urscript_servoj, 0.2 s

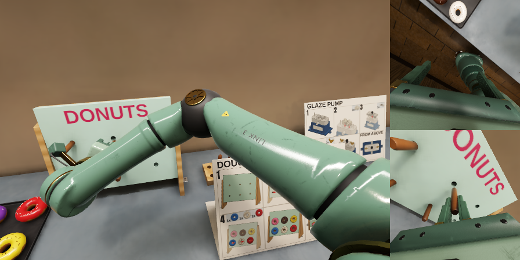R joints 96 2 -115 85 74 -124 -77, 604 -72 259, 81 -47 -34, 2 -56 83, 15. L joints 126 74 -108 131 142 -114 94, 338 310 320, 0 0 -100, 0 -100 0, 110. Torso joints 375. Base. Head -34 36. Camera 126 -48 628, 67 -45 -59, -56 -83 0
servoj([1.6822, 0.0434, -2.0065, 1.4795, 1.2980, -2.1656, -1.3503]) # right
rq_move(221) # right
servoj([2.1933, 1.2853, -1.8802, 2.2866, 2.4749, -1.9969, 1.6468]) # left
rq_move(0) # left
set_torso([0.375])
set_base([0.000, 0.000, 0.0000])
set_head([-0.5896, 0.6262])

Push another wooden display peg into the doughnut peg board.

servoj([1.6815, 0.0333, -2.0066, 1.4605, 1.2903, -2.1602, -1.3609]) # right
rq_move(255) # right
set_base([0.000, 0.000, -0.0001])
